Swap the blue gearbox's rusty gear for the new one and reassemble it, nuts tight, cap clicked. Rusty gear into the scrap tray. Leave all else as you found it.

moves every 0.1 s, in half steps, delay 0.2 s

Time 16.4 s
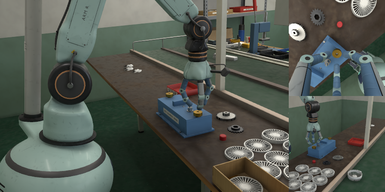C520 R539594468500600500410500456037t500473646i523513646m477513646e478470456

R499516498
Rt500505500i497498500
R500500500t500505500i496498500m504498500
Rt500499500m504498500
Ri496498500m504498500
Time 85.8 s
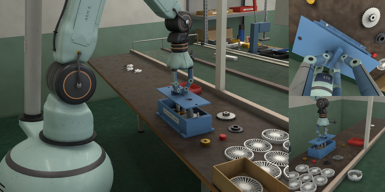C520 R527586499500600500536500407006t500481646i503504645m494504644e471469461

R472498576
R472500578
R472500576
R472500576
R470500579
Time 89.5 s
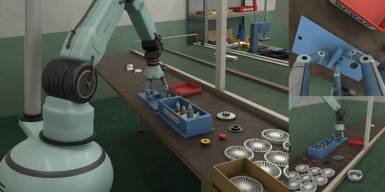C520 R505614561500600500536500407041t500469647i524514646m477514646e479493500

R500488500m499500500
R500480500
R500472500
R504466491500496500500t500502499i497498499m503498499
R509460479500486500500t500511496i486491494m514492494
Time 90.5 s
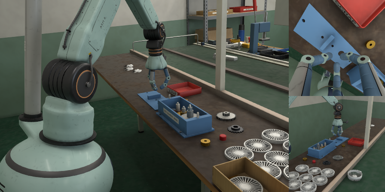C520 R511597545500600501570500428017t500480644i513507643m487508642e477481486

R532468412498434501500
R533474410498432501500
R534482407498430501500
R534488407498428499500m498501501
R536490407498428499500i501501500
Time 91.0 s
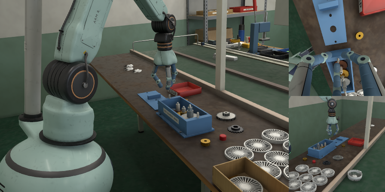C520 R519590523500600501597501477031t500476646i520511646m480512646e474473471

R534490407498428501500
R536490405498428501500
R534490407498430499500
R535492409498430499500
R533494416498434501500
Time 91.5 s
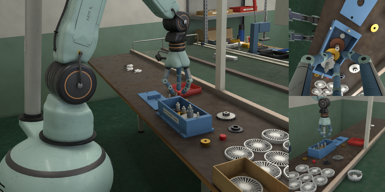C520 R529587495500600501587500549032t500476646i521512646m479512647e471469461

R527500432498442501500
R520510451498458499500
R511522472499480498500
R505522488
R501512498498500501500
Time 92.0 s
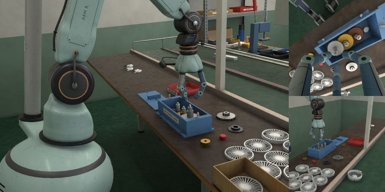C520 R534589481500600501563499578032t500476646i521512646m479512647e473469458

hold
hold
R500514500
R500532500
R500542500
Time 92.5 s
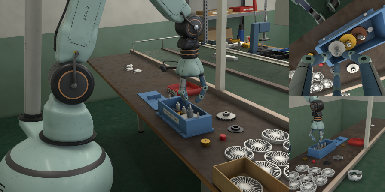C520 R534592480500600500563500578032t500476646i521512646m479512647e474469458

R500544500
R500536500
R500524500
R498512501
hold
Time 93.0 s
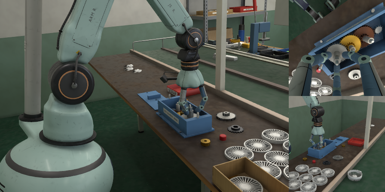C520 R534602480500600500563500578032t500476646i521512646m479512647e481473461

hold
Rt500504500i496498500m505497500
hold
Rt500504500i496498500
Rt500504500i496497500m505497500
Rt500504500i496497500m505497500
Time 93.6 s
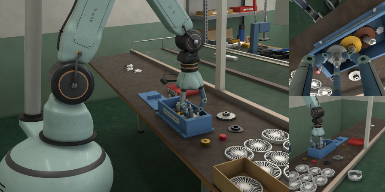C520 R534602480500600500563500578024t500479646i518510647m483510647e481473461

Rt500504500i496497500m501499499
Rt500502500i500500499m500500499
Rt500504498i493496497m508495496
Rt500508496i488494494m514492493
Ri487493494m515491493
Rm514492493
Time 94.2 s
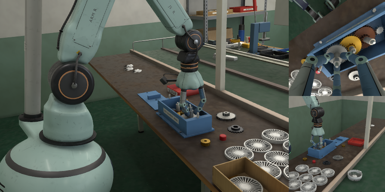C520 R534602480500600500563500578018t500483646i515509647m485509647e481473461

R500496500
R500492500
R500482500t500508496i487494493
R500472500t500510495i486493492m515491492
R500460500t500511494i484492491m517491490
R500450500t500512494i484491491m518490490
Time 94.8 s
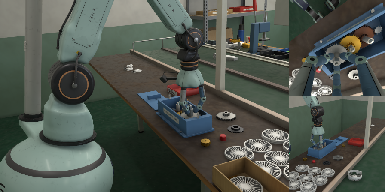C520 R534598480500600500563500578018t500483646i515508646m485508647e479472460

R500446500
R502446501t500511495
R509456510500502500500
R521470523500504500500
R541490543500508500500
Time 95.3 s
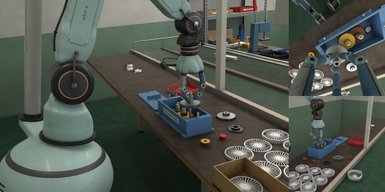C520 R536585482500600500564500577017t500483646i515508646m486508647e471468457

R560510558500510500500
R569526568500512500500
R570536574500514500500
R570540574502514499500
R570540574501512498500
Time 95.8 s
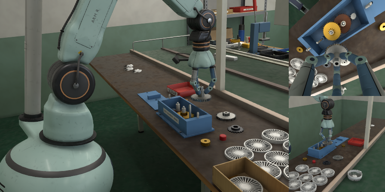C520 R550589497499600499571501570017t500483646i515508646m486508647e486477466

R572542573501512498500i483493491
R572542573501514498500
R567542569502514499500
R558542561502512499500
R541540543501508498500
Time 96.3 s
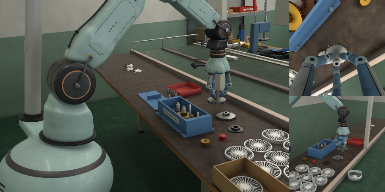C520 R569601517499600499579501561017t500483646i515508646m485508647e504496479

R523536523
R511528509
R503518503
R500508500
hold
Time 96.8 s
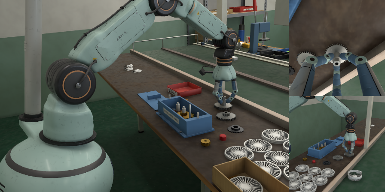C520 R575610523500600500581500558017t500483646i515508646m485508647e510506483

hold
R499502498t500506497i492496496m509495496
Rt500499500i499500500m500499500
Rt500498500i502501500m498501500
Rt500496500i503502500m496502500
R500502500t500494500i505503499m494503499
Rm495503499
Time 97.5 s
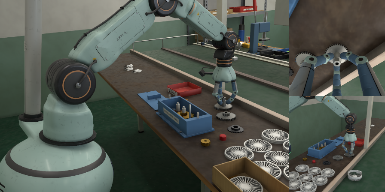C520 R575610523500600500581500558022t500481646i517510647m483510647e510506483

Ri503502500m497502500
hold
R500494500
R500482500
R500468500
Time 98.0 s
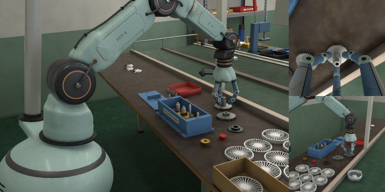C520 R575610523500600500581500558032t500476646i521512646m479512647e510506483

R500460500
R493458496t500501500i498499500m503498499
R479462485500502500500t500505498i493496497m508495496
R461466471500506500500t500501500i498498499m504498499
R439472459500510500500t500506498i493496497m508496497
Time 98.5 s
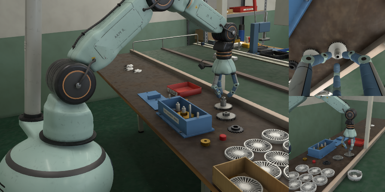C520 R573600521500600500581500558028t500477646i519511646m481511646e506499481

R425478448500514500500t500499501i500500501m499501501
R420480443499514502500t500504499i494497498m505497498
R418480444499514502500t500499501i501501501m499500501
R418480444499514502500t500498501i503502502m496502502
R417480442499514502500
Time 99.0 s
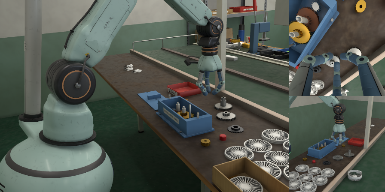C520 R554594508501600500588499548017t500481645i514508644m487508644e491482472

R417480442501514502500
R426484450500512500500
R439492459498512501500
R456506471499508502500
R477520484499504502500
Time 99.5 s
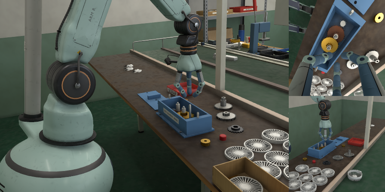C520 R532590493501600500593499536026t500478646i518511647m482510646e475470462

R490522494
R498512499
hold
hold
hold
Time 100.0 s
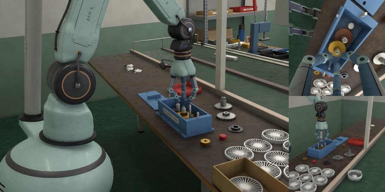C520 R530593492500600500594500535026t500478646i518511647m482510646e475470461

R500518500i501500500m499501500
R501538502
R501550502
R500552500
R499544498
R500530500
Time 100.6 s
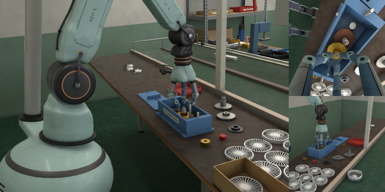C520 R530602492500600500593500535027t500478646i519511647m481511646e481474465

R500514500
hold
R500502500
Rt500504500i496498500m504498500
hold
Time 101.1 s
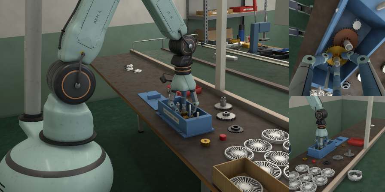C520 R530607492500600500593500535027t500478646i519510646m481511646e483475466

Rt500504500m504498500
Rt500501500i499500500m500499500
Rt500507497i491495496m508495496
Rt500513494i483490491m516490491
R500502500t500517491i478487487m521488487
R500494500i480488487
R500486500
R500468500
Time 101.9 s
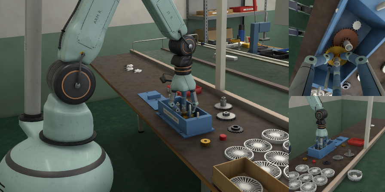C520 R530607492500600500593500535020t500482646i515509646m484509646e483475466

R500452500
R500442500
R500442500
R505450503
R513462511
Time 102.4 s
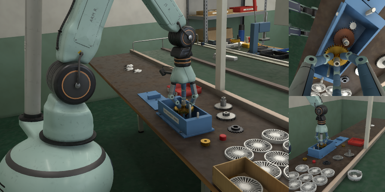C520 R530596492500600500593500536020t500482646i515509646m484509646e476471462

R530480527
R545498543
R556510553
R564518557
R561528556
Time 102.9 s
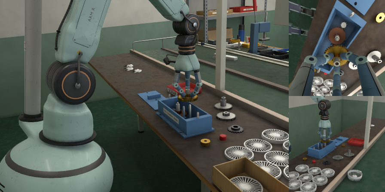C520 R539591500500600500594500535019t500482646i515509646m484509646e481474466

R556542553
R545558541
R533566530
R519560517
R508550508
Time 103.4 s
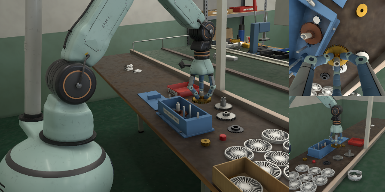C520 R552602512499600499593501535019t500482646i515509646m484509646e496487476

R501532502
R500520500
R500508500
hold
hold
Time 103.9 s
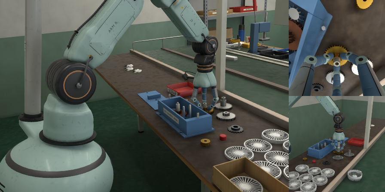C520 R554613514500600500593500536019t500482646i515509646m484509646e500492479

R500502500t500508497i490494495m511495495
Rt500499500i499500500m501500500
Rt500498500i502501500m498501500
Rt500497500i502501500m498501500
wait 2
R498494501
R498482501m499501500
R500470500
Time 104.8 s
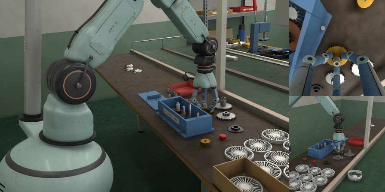C520 R554612514500600500593500535025t500479646i518510646m482510646e499491479

R500460500i501501500
R493454496500498500500t500501499i498499499m502499499
R481452493500490500500t500507497i491495496m509495496
R460452484500480500500t500502499i496498499m503498499
R440454477500468500500t500507498i491495496m509495496
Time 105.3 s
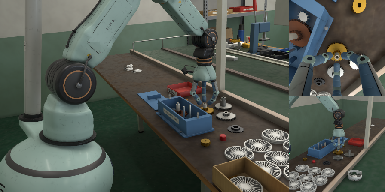C520 R553603513500600500593500537025t500479646i517510646m482510646e494485476

R425460471501460502500t500495502i504502502m496503502
R416466467499456502500t500502500i497498499m504498499
R423476470498456501500t500495503i507504504m494504504
R435486475498460501500
R453500482499472502500
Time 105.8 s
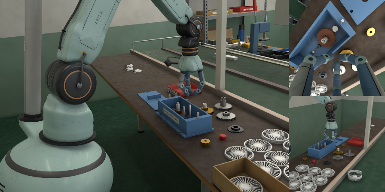C520 R533592506501600500573499569015t500482645i512507644m487508644e478473466

R475514491t500499500
R489518497501496502500m499500500
hold
hold
R500500500
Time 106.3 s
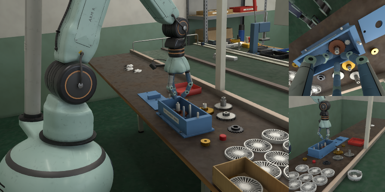C520 R526594503500600500563500578024t500480646i517510647m483510647e475471465

hold
R500508500t500501500
R500520500
R500530500m501500500
R500536500
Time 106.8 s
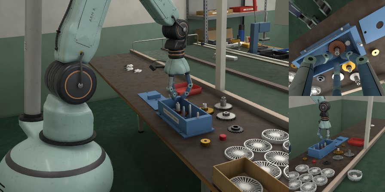C520 R526596503500600500563500578024t500480646i517510647m483510647e476472466

R500536500
R500526500
R500514500
hold
hold
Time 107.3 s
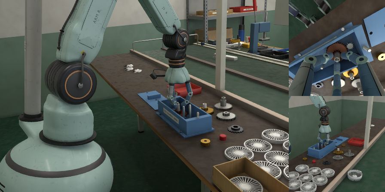C520 R526603503500600500563500578023t500481646i517510647m483510647e480475469

R500500500t500504500i495497500m504497500
hold
Rt500505500i495497500m504497500
Rt500505500i495497499m505497500
Rt500504500i495497499m505497500
Ri499499499m501500499
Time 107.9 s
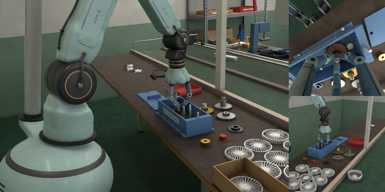C520 R526603503500600500563500578013t500486646i513507647m487507647e480475469

Rt500503498i494497497m505497497
Rt500507496i490494494m510494494
Rt500509495i486492492m513492492
R500498500i487493493
R500492500
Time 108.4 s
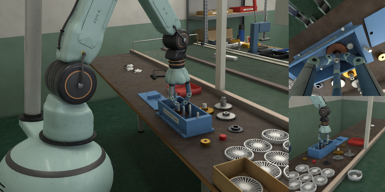C520 R526603503500600500563500578009t500487646i511506646m489507647e480475469

R500482500
R500474500
R500464500
R502458499
R514462498
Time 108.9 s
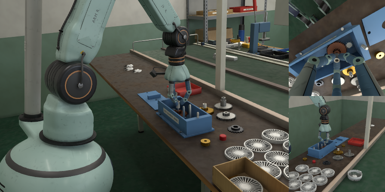C520 R526598503500600500563500578009t500487646i511506646m489506646e477472466

R532474495
R560490492
R584502489
R596512488
R600518487
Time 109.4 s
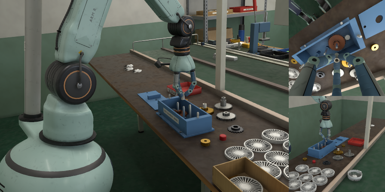C520 R535592502500600500563500578009t500487646i511506646m489506646e481474466

R602520486
R600522487
R588524488
R573524492
R548526495
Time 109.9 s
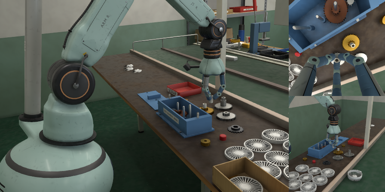C520 R562597498499600500563501578009t500487646i511506646m489506646e498486469

R528528496
R512518499
hold
R498500501
hold
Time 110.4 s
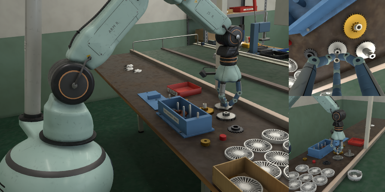C520 R572603497500600500563500578009t500487646i511506646m489506646e504492470

R500502500
R499510502
R499518504
R499520502
R500514500
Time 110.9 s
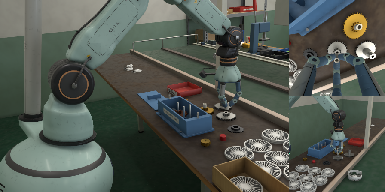C520 R571605497500600500563500578009t500487646i511506646m489506646e505492471

R500506500
hold
hold
Rt500507497i491495496m509495495
Rt500502499i497498499m503498499
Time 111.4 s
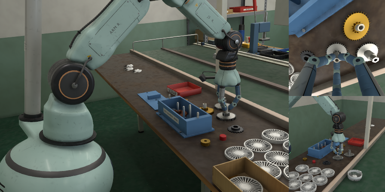C520 R571607498500600500563500578009t500487646i511506646m489506646e506493471

Rt500499500i501500500m499500500
Rt500497500i503502500m497501500
R500502500t500495500i504503500m496502500
Rt500494500i506504500m495503500
Rt500496500i504503500
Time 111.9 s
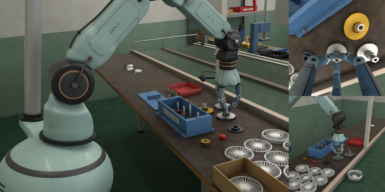C520 R571607498500600500563500578015t500484646i513508647m486507647e506493471

Ri502501500m498502500
R500496500
R500482500
R498466501t500498501i502501500m498501500
R484460502
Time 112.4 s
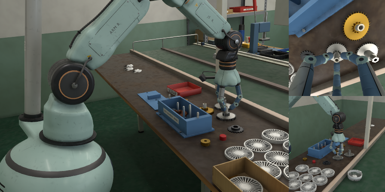C520 R571604498500600500563500578023t500480646i517510647m483510647e505493471

R466464503t500498500
R438470507
R415474509500502500500
R404476512
R399478512
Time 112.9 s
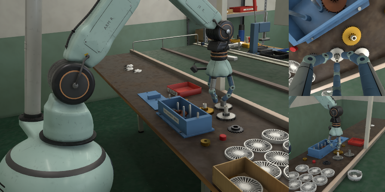C520 R559596499501600500563499577028t500478646i519511647m481511647e494483469

R397480512
R399482512
R411486510
R432496509
R456512506
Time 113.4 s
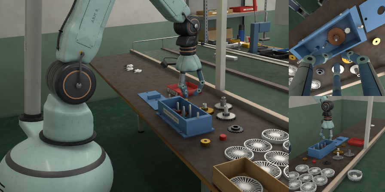C520 R532591502501600500564499577028t500478646i519511647m481511647e477472465

R478522504
R492516500
R498506501
hold
hold
